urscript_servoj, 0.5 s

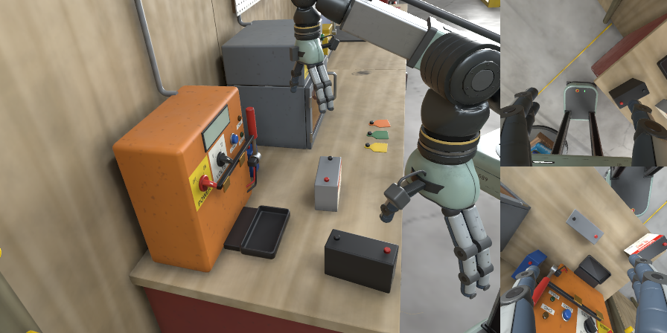R joints 45 115 140 0 -115 -135, 406 -533 335, 0 0 -100, 0 100 0, 126, tips 0 -75 146, 12 74 147, -12 74 147. L joints -20 114 170 0 -114 110, 558 -18 336, 0 0 -100, 0 -100 0, 126, tips 0 75 145, 12 -74 147, -12 -74 147. Torso joints 715. Camera 896 229 730, -31 -78 -55, -89 44 -11
servoj([0.7932, 2.0049, 0.140, -0.0001, -2.0049, -2.3644]) # right
rq_move(0) # right
set_thumb([0.000, -0.075, 0.146]) # right
set_index([0.012, 0.074, 0.147]) # right
set_middle([-0.012, 0.074, 0.147]) # right
servoj([-0.3539, 1.9814, 0.170, 0.0000, -1.9814, 1.9251]) # left
rq_move(0) # left
set_thumb([0.000, 0.075, 0.145]) # left
set_index([0.012, -0.074, 0.147]) # left
set_middle([-0.012, -0.074, 0.147]) # left
set_torso([0.715])

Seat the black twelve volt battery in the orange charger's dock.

servoj([0.7200, 1.9923, 0.113, 0.0006, -1.9926, -2.1708]) # right
rq_move(42) # right
set_thumb([0.000, -0.061, 0.145]) # right
set_index([0.012, 0.060, 0.146]) # right
set_middle([-0.012, 0.060, 0.146]) # right
